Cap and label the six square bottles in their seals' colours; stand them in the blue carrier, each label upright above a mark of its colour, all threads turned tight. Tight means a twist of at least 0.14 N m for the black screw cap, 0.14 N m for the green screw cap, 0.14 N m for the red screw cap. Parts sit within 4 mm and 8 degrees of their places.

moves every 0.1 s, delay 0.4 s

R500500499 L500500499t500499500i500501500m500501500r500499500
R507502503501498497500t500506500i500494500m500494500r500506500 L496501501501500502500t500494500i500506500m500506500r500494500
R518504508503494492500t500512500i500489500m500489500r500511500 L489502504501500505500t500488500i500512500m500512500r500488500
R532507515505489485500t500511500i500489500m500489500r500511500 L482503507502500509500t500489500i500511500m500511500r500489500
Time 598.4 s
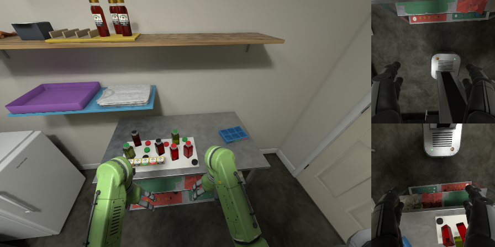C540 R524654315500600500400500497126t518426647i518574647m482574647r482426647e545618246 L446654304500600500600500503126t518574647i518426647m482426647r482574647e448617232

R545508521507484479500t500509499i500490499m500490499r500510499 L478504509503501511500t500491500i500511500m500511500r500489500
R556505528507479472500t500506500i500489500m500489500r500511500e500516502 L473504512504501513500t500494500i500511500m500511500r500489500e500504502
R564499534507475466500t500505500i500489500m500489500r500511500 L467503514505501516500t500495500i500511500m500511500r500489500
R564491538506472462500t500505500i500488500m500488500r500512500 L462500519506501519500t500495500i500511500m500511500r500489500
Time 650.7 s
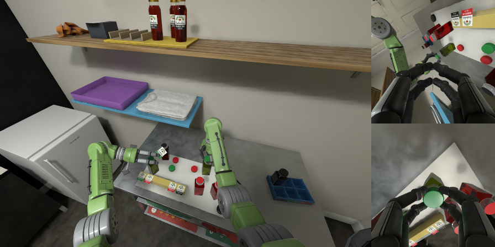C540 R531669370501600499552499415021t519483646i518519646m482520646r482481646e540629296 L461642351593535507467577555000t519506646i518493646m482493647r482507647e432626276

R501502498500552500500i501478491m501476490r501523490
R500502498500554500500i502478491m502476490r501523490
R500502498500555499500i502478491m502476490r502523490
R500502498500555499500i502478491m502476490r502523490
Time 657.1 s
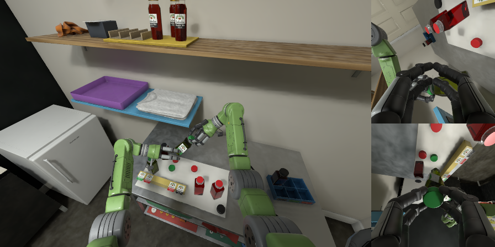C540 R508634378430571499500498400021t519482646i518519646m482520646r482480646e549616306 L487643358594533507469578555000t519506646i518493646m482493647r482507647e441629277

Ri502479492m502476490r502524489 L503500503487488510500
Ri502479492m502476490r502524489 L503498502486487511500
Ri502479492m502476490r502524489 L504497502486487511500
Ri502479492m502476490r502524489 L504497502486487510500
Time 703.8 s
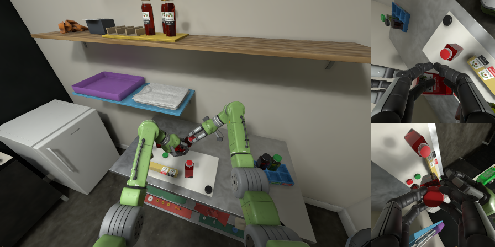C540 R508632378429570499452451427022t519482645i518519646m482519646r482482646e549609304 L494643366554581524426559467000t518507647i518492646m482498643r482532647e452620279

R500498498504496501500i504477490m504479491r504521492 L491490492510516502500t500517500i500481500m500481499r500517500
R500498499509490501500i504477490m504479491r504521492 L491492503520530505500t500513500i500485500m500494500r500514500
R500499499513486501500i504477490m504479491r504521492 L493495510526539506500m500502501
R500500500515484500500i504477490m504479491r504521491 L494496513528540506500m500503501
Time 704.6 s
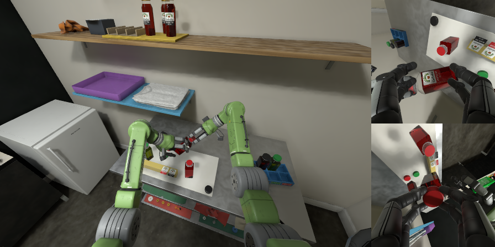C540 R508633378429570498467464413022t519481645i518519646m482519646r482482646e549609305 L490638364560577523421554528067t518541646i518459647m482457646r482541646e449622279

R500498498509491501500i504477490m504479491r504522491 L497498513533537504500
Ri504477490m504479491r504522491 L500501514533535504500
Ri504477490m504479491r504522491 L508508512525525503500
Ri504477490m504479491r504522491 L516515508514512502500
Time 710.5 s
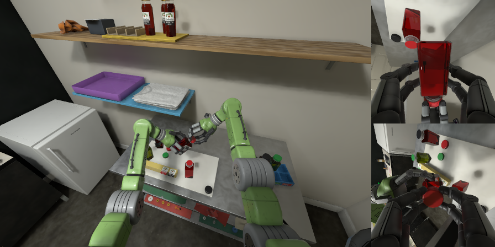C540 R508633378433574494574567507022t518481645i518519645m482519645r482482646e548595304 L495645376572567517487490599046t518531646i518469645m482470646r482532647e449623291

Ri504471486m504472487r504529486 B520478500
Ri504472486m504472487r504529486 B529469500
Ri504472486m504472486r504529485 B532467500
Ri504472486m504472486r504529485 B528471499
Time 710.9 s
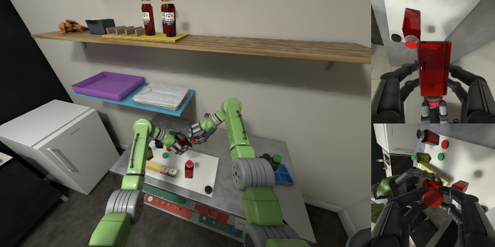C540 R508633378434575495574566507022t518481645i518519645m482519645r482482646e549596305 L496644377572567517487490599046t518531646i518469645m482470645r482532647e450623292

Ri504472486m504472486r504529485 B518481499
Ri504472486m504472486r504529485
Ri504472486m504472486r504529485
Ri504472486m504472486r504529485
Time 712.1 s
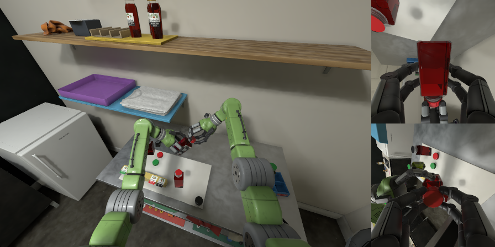C540 R507633378433574494574567507022t518481645i518519645m482519645r482482646e547595304 L495645377572568516487490599046t518531646i518469645m482470645r482532647e448623291

Ri503472486m503472486r503529485 Lt500492499i500510499m500510499r500489498
Ri503471486m503473487r503529486 Lt500501500i500500501m500499500r500501500
Ri503471486m503473487r503529485 Lt500501500i500499500m500499500
Ri503471486m503473487r503529485 Lt500501500i500499500m500499500r500501500
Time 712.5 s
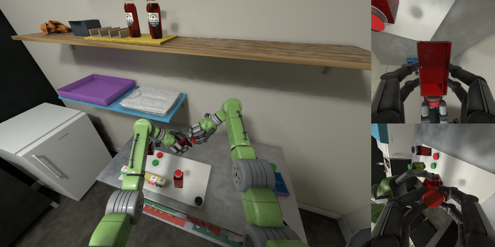C540 R508633377433574495574567507022t518481645i518519645m482518645r482482646e548596304 L496644377572567517487490599046t518531646i518469645m482470645r482532647e449623292

Ri503471486m503473487r503529485 Lt500501500i500498500m500498500r500501500
Ri503471486m503473487r503529485 Lt500504500i500496500m500495500r500505500
Ri503471486m503473487r503529485 Lt500506499i500493500m500492500r500506499
R500498499i503471486m503473487r503529485 Lt500505500m500494501
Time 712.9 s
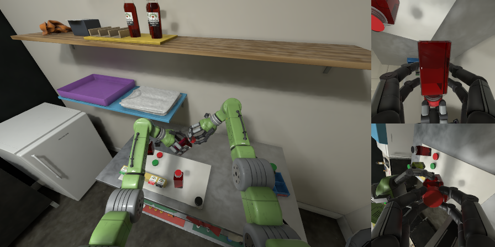C540 R507633377433574494574567507022t518481645i518519645m482518645r482482646e547596303 L495645376572568516487490599051t518534647i518467646m482468646r482534647e448623291

Ri503471486m503473487r503529485 Li500497500r500502500
Ri503471486m503473487r503529485
Ri503471486m503473487r503530485 L495494497
Ri503471486m503473487r503530485 L487488495
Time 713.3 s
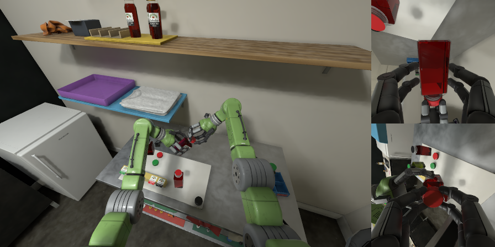C540 R507633378434575494574567507022t518481645i518519645m482518645r482482646e548596304 L495644377572568517487490599061t518538646i518462646m482462646r482539647e449623292

Ri503471486m503473487r503530485 L477483492497496497500
R501498498i503471486m503473487r503530485 L470481489492490494500
R506498497504497500500i503471486m503473487r503530485 L466487485483481488500
R514498496508493499500i503471486m503473487r503530485 L465496481474473482500
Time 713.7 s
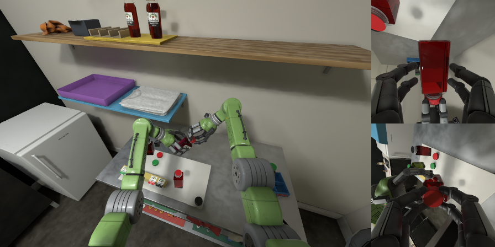C540 R507633377434575494574567507022t518481645i518519645m482518645r482482646e547595303 L494643376572568517487490599064t518540647i518460646m482460647r482540647e448623291

R527497493513488497500i503471486m503473487r503530485 L466504479466467477500
R537497491517483496500i503471486m503473487r503530485 L467507478463466474500
R545496491521479495500i503471486m503473487r503530485 L468509478461466471500
R548497491522477494500i503471486m503473487r503530485 L468510478461468470500
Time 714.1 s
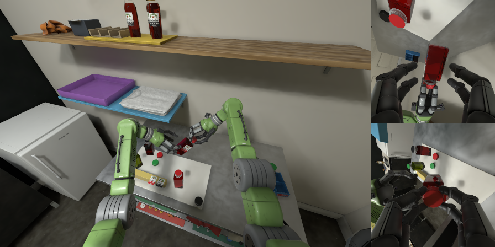C540 R509633377434575495574566511022t518481645i518519645m482518645r482482646e548596303 L482637372576562521467509594064t518540647i518460646m482460647r482540647e443623287

R550497490521476493500i503471486m503473487r503530485e516508495 L469510479460471469500
R550497490521475492500i503471486m503473487r503530485e516504495 L469511479460473467500e497504486
R550497491520473491500i503471486m503473487r503530485 L472510481463476469500
R550497490519473491500i503471486m503473487r503530485 L475508483469480473500
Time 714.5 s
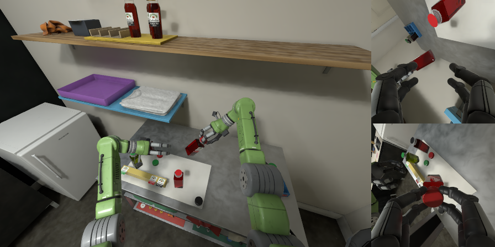C540 R525632375440580500571553546022t518481645i518519645m482518645r482482646e553598300 L468640364583545532445567549064t518540647i518460646m482460647r482540647e438628273

R551497490518473490500i503471486m503473487r503530485 L482505487477486480500
R551496490517472490500i503471486m503473487r503530485 L489503491485492486500
R550497490515471490500i503471486m503473487r503530485 L495501495493496493500
R550497491514471489500i503471486m503474487r503530485
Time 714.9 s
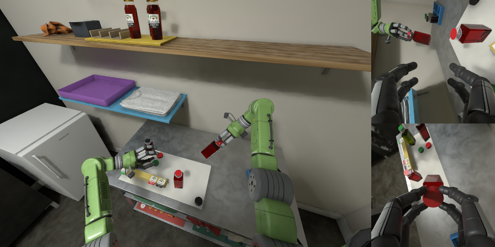C540 R546633371449586504552527581022t518481645i518519645m482518645r482482646e559600297 L456645356585528544476596486064t518540647i518460646m482460647r482540647e437632261

R550496491513471489500i503471486m503474487r503530485
R549496490512470489500i503471486m503474488r503530485
R549496490511469489500t499520491i503471486m503474488r503530485
R549496490510469489500i503471486m503474488r503530485
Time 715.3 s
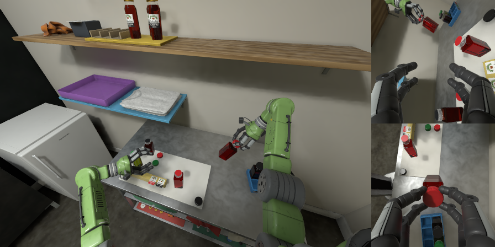C540 R567632368460591507517500599022t518481645i518519645m482518645r482482646e566600295 L451646354584522549495594466064t518540647i518460646m482460647r482540647e437632257

R549496490509469489500i503471486m503474488r503530485
R549497490508469488500i503471486m504474488r503530485
R549496490506469488500i503471486m504474488r503530485
R549496491505468489500i503471486m504474488r503530485
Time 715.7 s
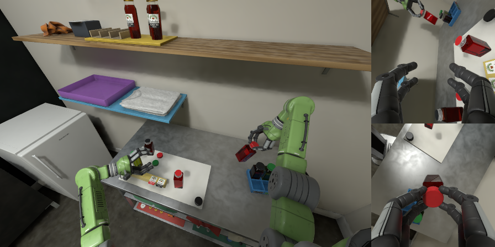C540 R589631364471595508472484595022t519481645i518519645m482518645r482482646e572597294 L451646354585522549495594466064t518540647i518460646m482460647r482540647e437632256

R549497491504468489500i504471486m504474488r504530485
R548500490503469489500i504471486m504474488r504530485
R544506491502470490500i504471486m504474488r504530485
R540514492501473491500i504471486m504474488r504530485
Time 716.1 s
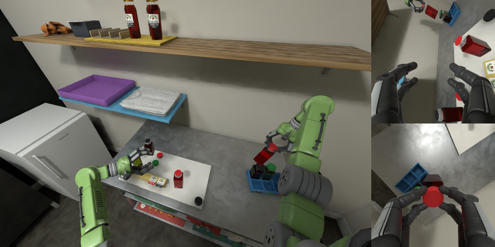C540 R610630361483598507431483571022t519482645i518519645m482518645r482482646e580595295 L451646354585522549495594466064t518540647i518460646m482460647r482540647e437632256

R529528494500480493500i504471486m504474488r504530485 L499500499
R516539496500488495500i504471486m504474488r504530485
R506545498i504471486m504474488r504530485
R500545499501499498500i504471486m504474488r504530485
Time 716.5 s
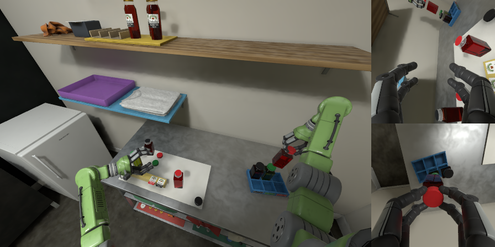C540 R630632357493600505406492533022t519482645i518519645m482518645r482482646e588597297 L451646354584522549495594466064t518540647i518460646m482460647r482540647e437632256

R498537499i504471486m504474488r504530485
R497527499i504471486m504474488r504530485
R498513499i504471486m504474488r504530485
Ri504471486m504474488r504530485
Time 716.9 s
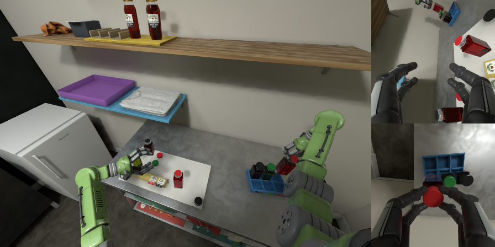C540 R637649356497600504402497518022t519482645i518519645m482518645r482482646e591608297 L451646354584522549495594466064t518540647i518460646m482460647r482540647e437632256

Ri504471486m504474488r504530485
R498498499i504471486m504474488r504530485
Ri504471486m504474488r504530485
Ri504471486m504474488r504530485
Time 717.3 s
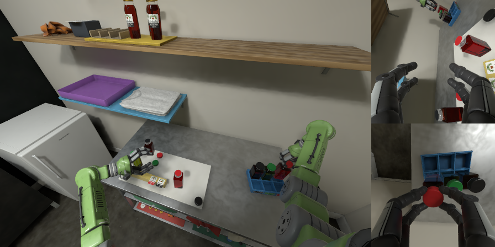C540 R637659356498600504402497518022t519482645i518519645m482518645r482482646e590614296 L451646354584522549495594466064t518540647i518460646m482460647r482540647e437632256

R498497499i504471486m504474488r504530485
Ri504471486m504474488r504530485 L498499500
R498497499i504471486m504474488r504530485
R498498499i504471486m504474488r504530485
Ri504471486m504474488r504530485 L499500498
Ri504471486m504474488r504530485
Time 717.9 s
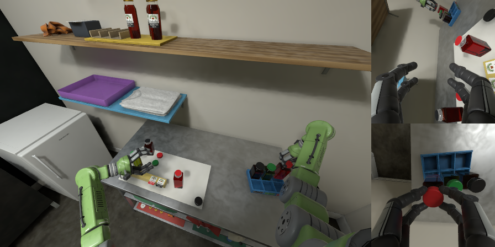C540 R636659356498600504402498518022t519482645i518519645m482518645r482482646e590615295 L451646354584522549495594466064t518540647i518460646m482460647r482540647e437632257

R499499499500498499500i504471486m504474488r504530485 Lt500495500i500505501m500505500r500495500
R500503500499495499500i504471486m504474488r504530485 Lt500489500i500511501m500511500r500489500
R501507500498494499500i504471486m504474488r504530485 Lt500488500i500512500m500512500r500488500
R501510500499495499500i504471486m504474488r504530485 Lt500488500i500512500m500512500r500488500
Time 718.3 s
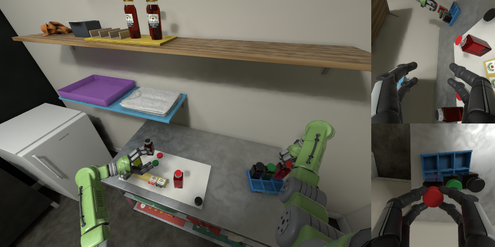C540 R636659357498600504402498518022t519482645i518519645m482518645r482482646e589615295 L451646354585522549495594466064t518540647i518460646m482460647r482540647e437632257

R500512499i504471486m504474488r504530485 Lt500488500i500513500m500512500r500487500
R499511499500499499500i504471486m504474488r504530485 Lt500489500i500512500m500512500r500487500
R499511499i504471486m504474488r504530485 Lt500496499i500505499m500505499r500495499
R499511499t498519491i504471486m504474488r504530485 Lt501489496i500515495m500515495r500485495
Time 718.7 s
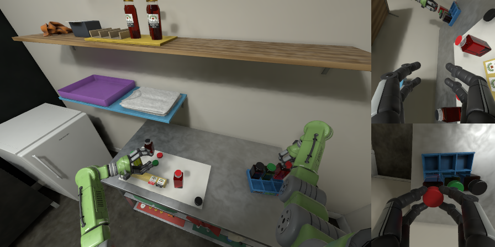C540 R637662357499600502401499512022t519482645i518519645m482518645r482482646e590614296 L451646354584522549495594466042t518529647i518471647m482470647r482530647e437632257

R499510499i504471486m504474488r504530485 Lt501498500i500503500m500503500r500497500
R499509498i504471486m504474488r504530485 Lt500495499i500508498m500508498r500491498
R498506499i504471486m504474488r504530485 Lt500503502i500496502m500496502r500504502
Ri504471486m504474488r504530485 Lm500497501
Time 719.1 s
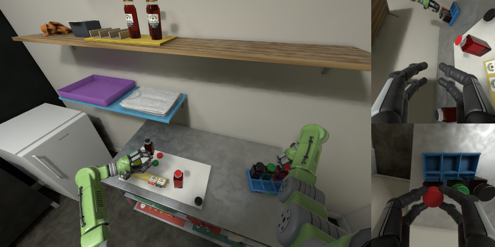C540 R637667357500600502401500511022t519482645i518519645m482518645r482482646e589615296 L451646354584522549495594466020t518518647i518482647m482481647r482518647e437632257

Ri504471486m504474488r504530485 Lm500496502
Ri504471486m504474488r504530485
Ri504471486m504474488r504530485
Ri504471486m504474488r504530485
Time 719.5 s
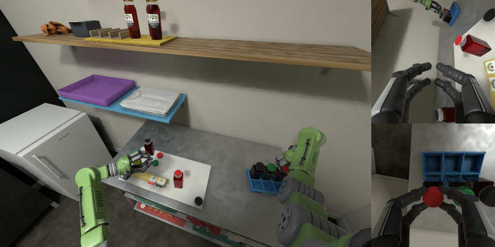C540 R637672357500600502401500511022t518481645i518519645m482518645r482482646e589616296 L451646354584522549495594466010t519514646i518488645m482487645r482512646e437632257

R499499499t499511496i502483494m502485495r502518493
Rt500501500i500498500m500498500r500502500
Rt500499500i500501500m500501500r500499500
Rt500499500i500501500m500501500r500499500
Rt500499499i500501499m500502499r500499499
Rt500498500i500502500m500502500r500498500
Rt499497500i500503500m500503500r500498500
Rr500498500
